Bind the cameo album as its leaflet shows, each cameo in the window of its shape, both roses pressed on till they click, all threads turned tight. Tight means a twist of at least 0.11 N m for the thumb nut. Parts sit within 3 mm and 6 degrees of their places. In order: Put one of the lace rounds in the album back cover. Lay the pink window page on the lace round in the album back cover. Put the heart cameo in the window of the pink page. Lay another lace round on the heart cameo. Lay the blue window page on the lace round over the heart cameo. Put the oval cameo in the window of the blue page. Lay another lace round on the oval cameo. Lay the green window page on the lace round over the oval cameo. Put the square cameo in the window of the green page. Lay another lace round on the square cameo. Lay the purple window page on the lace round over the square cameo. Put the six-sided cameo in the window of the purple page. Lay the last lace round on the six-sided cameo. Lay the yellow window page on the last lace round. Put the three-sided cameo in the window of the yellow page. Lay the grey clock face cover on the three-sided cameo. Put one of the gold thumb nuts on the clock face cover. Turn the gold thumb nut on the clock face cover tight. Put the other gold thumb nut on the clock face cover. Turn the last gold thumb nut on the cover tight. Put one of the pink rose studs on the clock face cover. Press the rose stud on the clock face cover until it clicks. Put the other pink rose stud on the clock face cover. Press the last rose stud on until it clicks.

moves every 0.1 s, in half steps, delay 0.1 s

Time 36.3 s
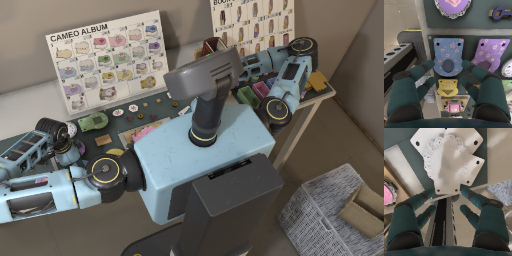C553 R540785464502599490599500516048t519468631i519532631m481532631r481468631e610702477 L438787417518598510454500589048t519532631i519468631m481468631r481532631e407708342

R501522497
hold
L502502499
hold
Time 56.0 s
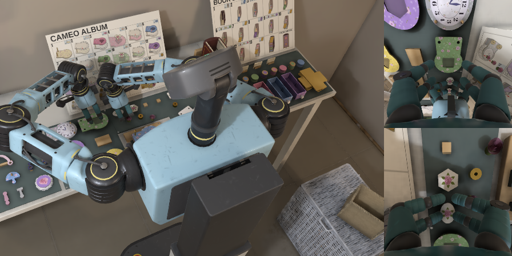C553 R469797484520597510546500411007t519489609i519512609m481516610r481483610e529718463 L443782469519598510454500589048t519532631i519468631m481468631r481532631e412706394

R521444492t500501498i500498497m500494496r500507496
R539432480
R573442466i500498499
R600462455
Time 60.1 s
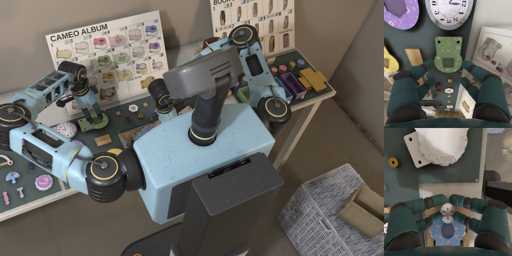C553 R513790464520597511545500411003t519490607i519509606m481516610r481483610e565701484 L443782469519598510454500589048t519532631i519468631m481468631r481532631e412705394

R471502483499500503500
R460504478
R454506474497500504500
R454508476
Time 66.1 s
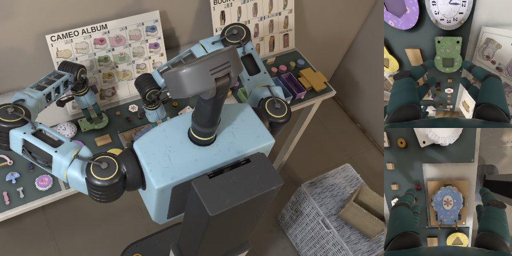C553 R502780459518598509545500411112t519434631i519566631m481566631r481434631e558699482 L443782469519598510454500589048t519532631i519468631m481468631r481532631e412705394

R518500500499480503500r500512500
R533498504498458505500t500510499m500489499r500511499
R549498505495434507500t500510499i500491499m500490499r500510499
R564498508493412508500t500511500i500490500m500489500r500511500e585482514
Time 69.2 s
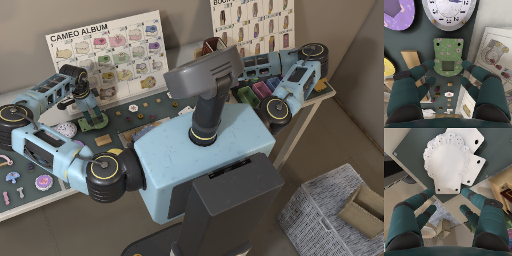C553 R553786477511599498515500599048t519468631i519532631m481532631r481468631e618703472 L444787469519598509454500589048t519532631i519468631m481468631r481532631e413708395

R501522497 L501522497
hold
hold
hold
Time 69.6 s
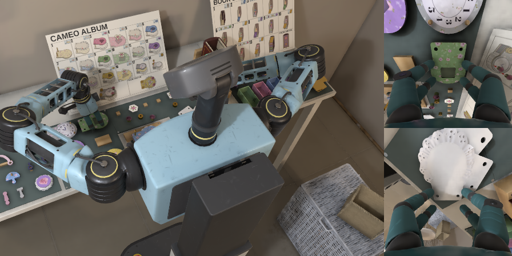C553 R553790477510599498514500599048t519468631i519532631m481532631r481468631e617705473 L444792470519598509454500589048t519532631i519468631m481468631r481532631e413710396

hold
hold
L499500498
L498500496
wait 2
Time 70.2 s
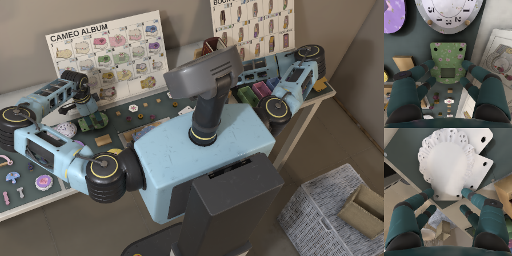C553 R553790477510599498515500599048t519468631i519532631m481532631r481468631e617705473 L444792470519598510454500589048t519532631i519468631m481468631r481532631e413710396

hold
Rt500506500i500494500m500494500r500506500 Lt500494500i500506500m500506500r500494500
Rt500512500i500488500m500488500r500512500 Lt500488500i500512500m500512500r500488500
Ri500488500m500488500r500512500 Lt500488500i500512500
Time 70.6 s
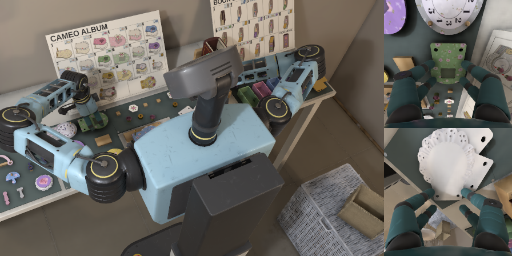C553 R553790477510599498515500599043t519470631i519530631m481529631r481471631e617705473 L443792469518598510454500589044t519530631i519470631m481471631r481530631e413710396

Rt500511500i500501500m500489500r500511500 Lt500489500i500512500m500511500r500489500
Rt500502499i500493498m500498499r500502499 Lt500496498i500506498m500502499r500498499
Rt500505498i500486496m500495497r500505497 Lt500493497i500512496m500505498r500495498
R499498498t500507497i500480495m500492496r500508496 L501500497t500489496i500517494m500508496r500492496
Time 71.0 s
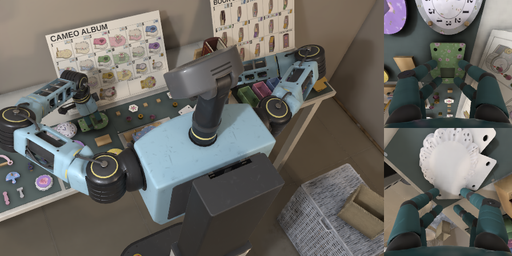C553 R553790477510599498515500599037t519476631i519529632m481519631r481481631e617705473 L443792469518598510454500589037t519526632i519473632m481481630r481519630e413710396

R493484495502508499500i500482495 L502488495t500489497
R486470489502518499500 L503474487r500495498
R464466478500544500500m500498499r500502499 L505462466
R443470466500572500500 L510456439
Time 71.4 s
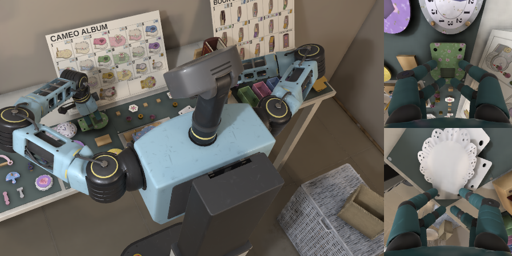C553 R551788476510599498521499598037t519474631i519528632m481511627r481489627e616704473 L444790469518598510454500589037t519526631i519473632m481488627r481512627e413709395

R422478456499598498500e430492539 L514456411
R408482450499612498500e418496541 L518458393
R400484447497620499500e414496538 L520460383497502499500
R395484447497624499500 L523460379
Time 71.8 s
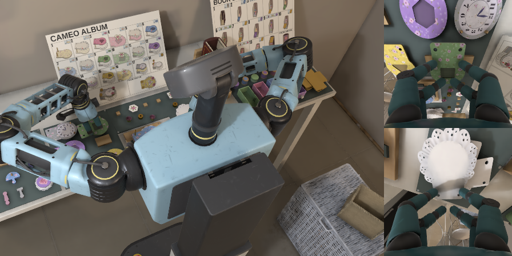C553 R538784470509599493568499573037t519474631i519528632m481511627r481489627e607703478 L446783455518598510454499589037t519526631i519473632m481489627r481512627e408705384

R395484450498624501500 L521462389
R394486452498624501500 L518468402
R395486459498624501500e416504515 L515476423
R394486461496626502500 L511482445
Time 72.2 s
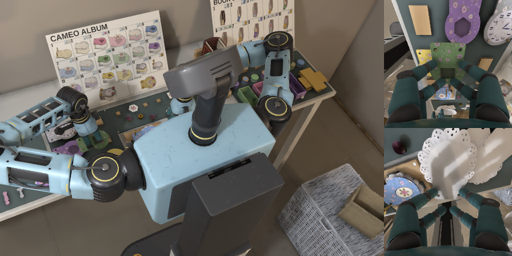C553 R521782461502599488599499511037t519474631i519528632m481511627r481489627e592704483 L449777437518598510454499589037t519526631i519473632m481489627r481512627e404703368

R394486466497626504500 L508490467
R395486468497624504500
R403486472498616505500 L504498494500502500500
R415488477500604504500
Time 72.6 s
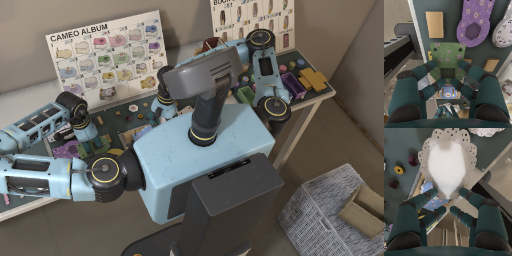C553 R503780456493599488583499444037t519474631i519528632m481511627r481489627e579704485 L450775432518598509454500589037t519526631i519473632m481489627r481512627e404703361

R436490483500582504500
R454492487499560503500e462496495
R476494492499534503500
R489498496
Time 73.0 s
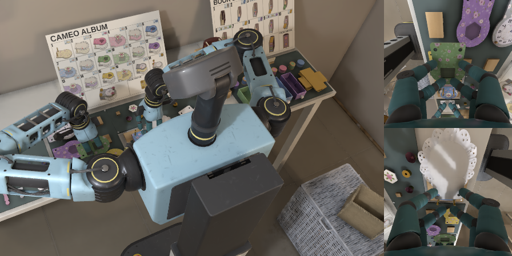C553 R492778453487599493549500413037t519474631i519528632m481511627r481489627e569705484 L450775432519598509455500589037t519526631i519473632m481489627r481512627e404703361

R499500498501506502500
hold
R503498501
hold
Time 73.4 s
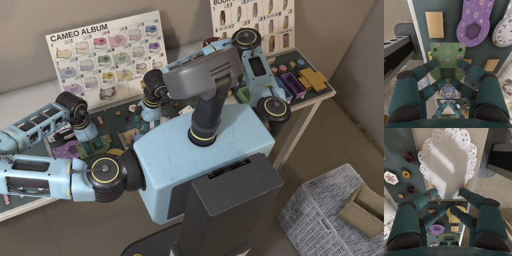C553 R491778453486599493545500411037t519474631i519528632m481511627r481489627e567704484 L450775432519598509455500589037t519526631i519473632m481489627r481512627e404704361

hold
hold
hold
L504498500
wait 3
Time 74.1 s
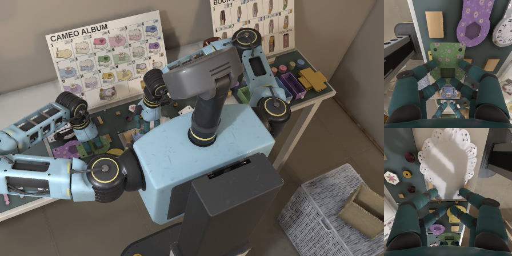C553 R491778453486599493545500411037t519474631i519528632m481511627r481489627e567704484 L450775432519598509455500589037t519526631i519473632m481489627r481512627e404704361

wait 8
R496500496498500501500
R487500491
R475500486497498504500
R466502481497498504500
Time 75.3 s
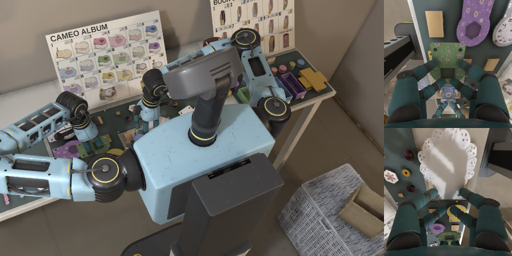C553 R489778452486599493545500411037t519474631i519528632m481511627r481489627e566704484 L450775432519598509455500589037t519526631i519473632m481489627r481512627e404703361

R470506484
R478510487499500503500
R489512492
R496512496
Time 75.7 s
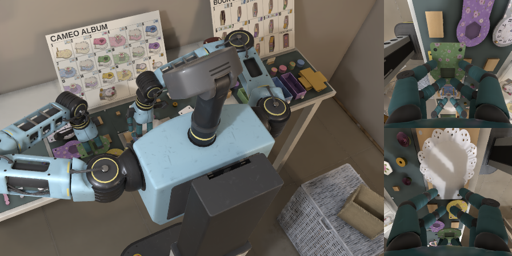C553 R484779450485598491546499411037t519474631i519528632m481511627r481489627e562706483 L450775432519598509455500589037t519526631i519473632m481489627r481512627e404703361

R502508499
hold
hold
R502500499
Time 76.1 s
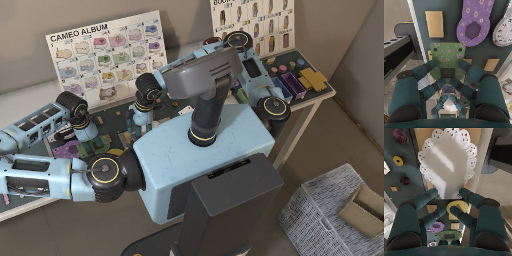C553 R484781450484598491546500411037t519474631i519528632m481511627r481489627e561707483 L450775432519598509455500589037t519526631i519473632m481489627r481512627e404703361

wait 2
R502506499
R504514498
R504524498
R502530499
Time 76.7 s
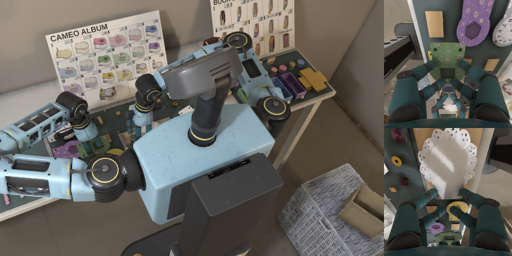C553 R484782450484598491546500411037t519474631i519528632m481511627r481489627e561707483 L450775432519598509455500589037t519526631i519473632m481489627r481512627e404703361

R502528499
R502524499
R504514498
hold
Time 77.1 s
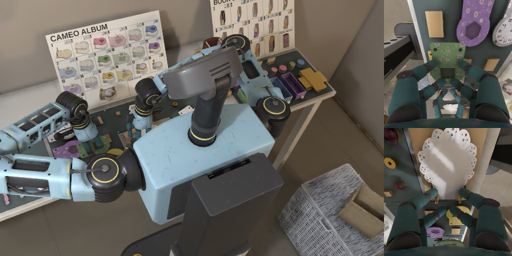C553 R484787450484598491546499411037t519474631i519528632m481511627r481489627e560710482 L450775432519598509455500589037t519526631i519473632m481489627r481512627e404703361

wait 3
Rt500509497m500501500r500499500
Rt500502500i500490499m500508504r500492504
Rt500489503i500507503m500525508r500475508
Rt500470502i500528502m500543506r500457506
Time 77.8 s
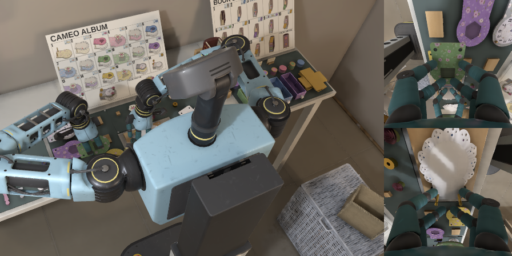C553 R484787450484598491546500411037t519474631i519527632m481513628r481487628e560710482 L450775432519598509455500589037t519526631i519473632m481489627r481512627e404704361

Rt500465500i500537500m500545501r500455501
Rt500474498i500529498m500530498r500470498
Rt500487497i500518496m500518496r500482496
Rt500494498
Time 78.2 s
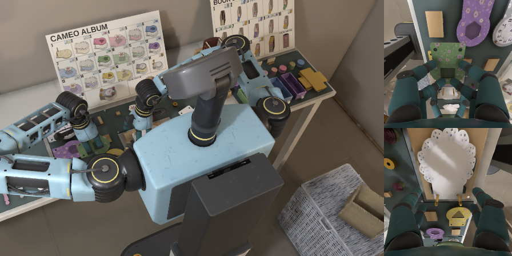C553 R484787450484598491546500411101t519440633i519557634m481557634r481443634e560710482 L450775432519598509455500589037t519526631i519473632m481489627r481512627e404704361

Rt500497499
R502496499t500505500i500495499m500496499r500504499 L504500500
R503484501t500512500i500488500m500489500r500512500 L513500504
R504472504t500512500i500488500m500489500 L529500513e502488535
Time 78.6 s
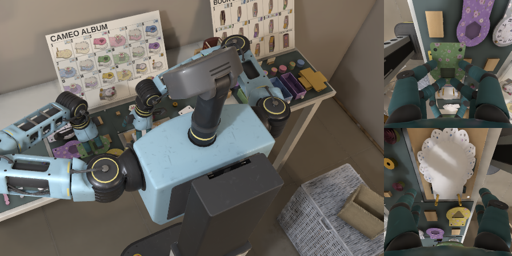C553 R484787450484598491546500411112t519436631i519564631m481564631r481436631e560710482 L450775432519598509455500589037t519526631i519473632m481489627r481512627e404704361

R516464523501500497500t500511500i500488500m500489500r500511500 L549498522e503488556
R530468547504500494500t500511499i500489500m500489500r500511500 L568498533
R546484575506500490500t500511494i500489494m500489497r500511496 L587498544
R555500593507500487500t500512487i500488488m500489491r500511490 L601498550
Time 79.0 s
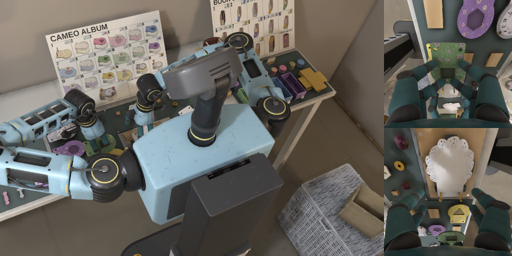C553 R486782453485599492546500411081t519451631i519549631m481550631r481450631e563708483 L456775435518598509455500589037t519526631i519473632m481489627r481512627e405702369

R562512606506500486500t500516483i500483483m500486485r500515484 L609498553
R563518609508500485500t500513486i500486485m500485484r500515484 L613498556e548496624
R566520610508500485500t500510490i500489488m500488486r500512487 L614498555e553496616
R565520608510498484500t500503497i500494493m500491491r500508492e531494505 L612498554e562496610
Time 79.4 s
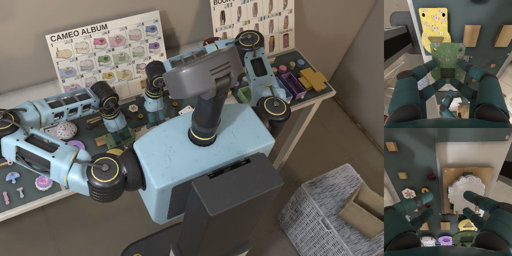C553 R495783470492600496546500411045t519470614i519531616m481533619r481467618e571706484 L473775444518598509455500589037t519526631i519473632m481489627r481512627e410701389

R565520608510498484500t500503497i500498497m500497496r500502496e525494501 L602498548
R563520609510500484500t500502499i500498499m500498498r500502498 L588498541
R562520607508500485500i500498499 L567498531
R560518607508500485500t500503499i500495498m500495498r500505498 L549498522
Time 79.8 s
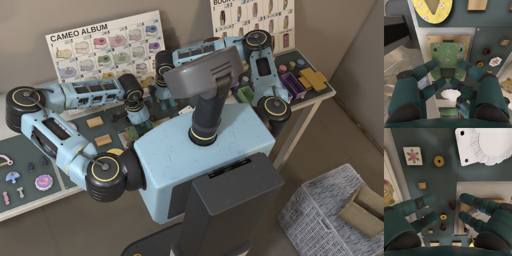C553 R506787488501600500546500411034t519475610i519525610m481526611r481474610e577706485 L490775453518598509455500589037t519526631i519473632m481489627r481512627e420701406

R555518598509500487500t500501499i500499499m500499499r500501499 L529498513
R549516585509500487500t500499500i500501500
R539512565
R527506545505500493500
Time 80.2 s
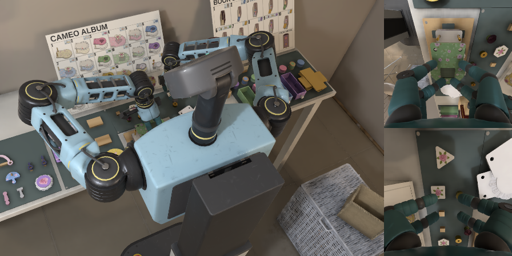C553 R515790505509600504546499411030t519477609i519523609m481524609r481476609e579707485 L497775456518598509455500589037t519526631i519473632m481489627r481512627e424701411

R515502526
hold
hold
hold
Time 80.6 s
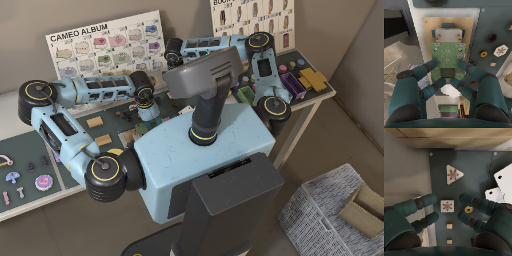C553 R519791512512599506546500411033t519475609i519524609m481524609r481476609e579707485 L497775456519598509455500589037t519526631i519473632m481489627r481512627e424702411

hold
hold
hold
R498498496 L496500497
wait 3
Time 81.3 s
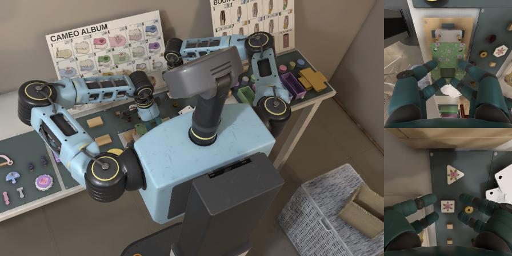C553 R519791512512599506546500411033t519475609i519524609m481524609r481476609e579707485 L496775456519598509455500589037t519526631i519473632m481489627r481512627e424702410

L501498497500498500500
hold
hold
hold
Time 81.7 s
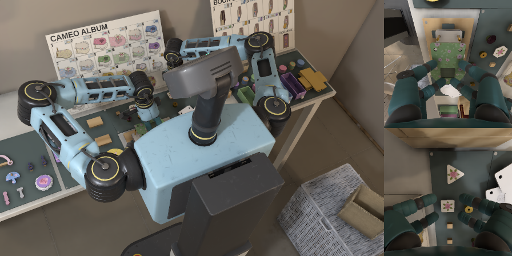C553 R519791512512599506546500411033t519475609i519524609m481524609r481476609e579707485 L496775456519598509454500589037t519526631i519473632m481489627r481512627e424702410

L499500498
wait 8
L496506496
L490514494500502500500
L487520493
L489524492
L493522495
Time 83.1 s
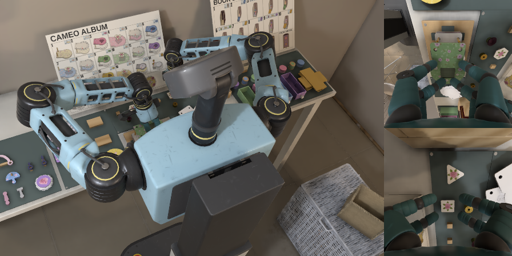C553 R519791512512599506546500411033t519475609i519524609m481524609r481476609e579707485 L495777455519598509455500589037t519526631i519473632m481489627r481512627e423702410

L498518496
L499510498
hold
hold
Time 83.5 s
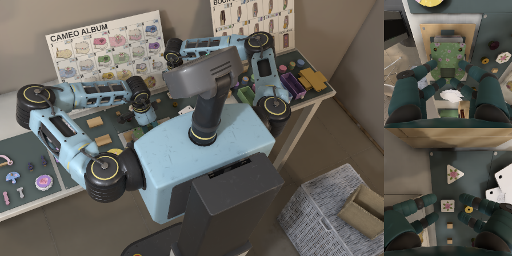C553 R519791512512599506546500411033t519475609i519524609m481524609r481476609e579707485 L494780455519598509455500589037t519526631i519473632m481489627r481512627e423704409

hold
L501506497
L501512497
L501522497
L501526497
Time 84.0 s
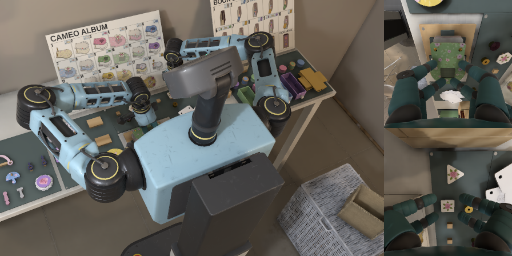C553 R519791512512599506546500411033t519475609i519524609m481524609r481476609e579707485 L494781455519598509455500589037t519526631i519473632m481489627r481512627e423705409

L499526498
L499520498500500500500
L499512498
L501506497
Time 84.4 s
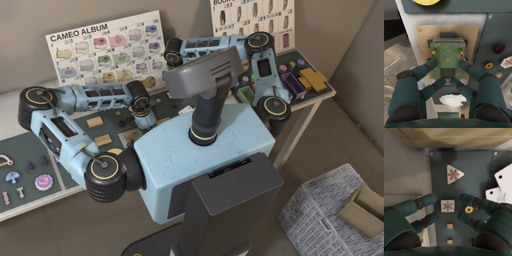C553 R519791512512599506546500411033t519475609i519524609m481524609r481476609e579707485 L494785455519598509455500589037t519526631i519473632m481489627r481512627e424707410

hold
hold
hold
R501506497 Lt500491498i500515496m500498501r500502501
R501514497 Lt500497499i500507498m500491503r500509503
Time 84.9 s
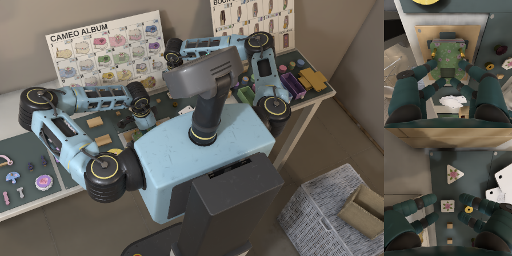C553 R519791512512599506546500411033t519475609i519524609m481524609r481476609e579707485 L494786455519598509455500589037t519526631i519473632m481489627r481512627e424707410

R500524500 Lt500503500i500498499m500482504r500517504
R500530500 Lt500506500i500495499m500482503r500518503
R500528500 Lt500506500i500494500m500487502
R501522497 L499496498t500503500i500496500
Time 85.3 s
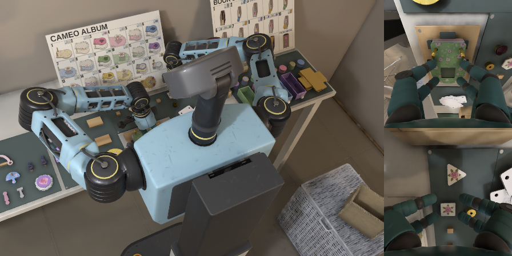C553 R518795512512599506546500411033t519475609i519524609m481524609r481476609e578709485 L494786455519598509455500589043t519530631i519471631m481473631r481527631e424707410

R501514497 L499484498
L496468496
L480450492
L457440486
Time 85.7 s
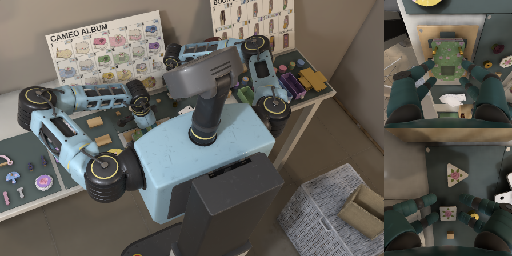C553 R519798512512599506546500411033t519475609i519524609m481524609r481476609e577711485 L494783455519598509455500589048t519532631i519468631m481469631r481532631e423706410

L424452477
L397470468e439482414
L379488464e440488402
L371496461
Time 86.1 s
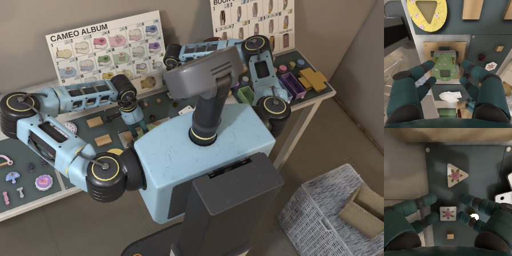C553 R519798512512599506546500411033t519475609i519524609m481524609r481476609e577711485 L481776451519598509455500589048t519532631i519468631m481468631r481532631e416702400

L371500461
L369500462
L369500462
L369500460499498503500
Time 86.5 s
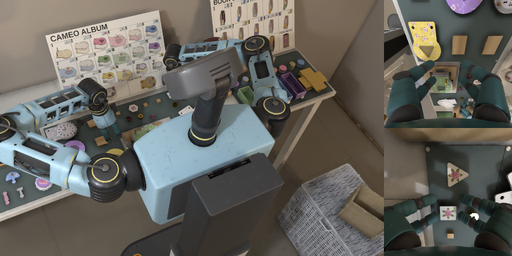C553 R518798512512599506546500411033t519475609i519524609m481524609r481476609e577711485 L460776445519598509455500589048t519532631i519468631m481468631r481532631e407702382

L369500460e486502404
L371502461e492504417
L385510466500500500500e497504432
L403520470
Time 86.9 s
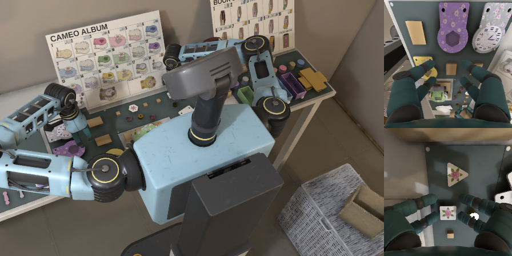C553 R518798512512599506546500411033t519475609i519524609m481524609r481476609e577711485 L438776439519598510454500589048t519532631i519468631m481468631r481532631e404703365

L434530479
L462534487
L486526494
hold
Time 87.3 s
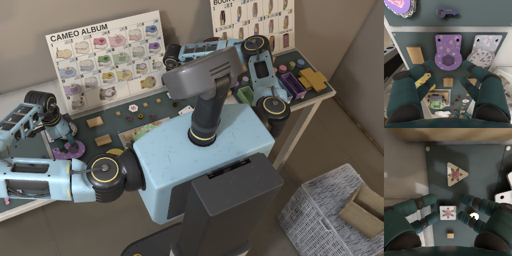C553 R518798512512599506546500411033t519475609i519524609m481524609r481476609e577711485 L427781436519598509454500589048t519532631i519468631m481468631r481532631e404704359

hold
hold
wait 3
R504500498 L504498500
hold
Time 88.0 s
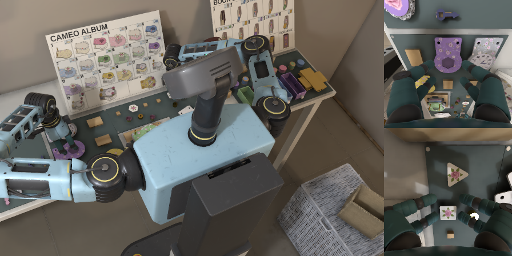C553 R518798512512599506546500411033t519475609i519524609m481524609r481476609e577711485 L427782436519598509454500589048t519532631i519468631m481468631r481532631e404705359

hold
hold
R502498499
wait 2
R502500499t500512500i500488500m500488500r500512500
hold
